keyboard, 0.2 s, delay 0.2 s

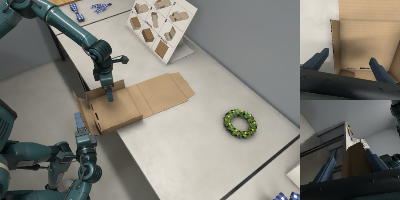R -270 708 419, -37 2 93, 16 -98 8, 78. L -169 689 575, -1 100 3, 25 3 -97, 103. Base. Camera 1616, 1 80 60, 100 -1 0

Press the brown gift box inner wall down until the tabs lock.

L> f20 q2
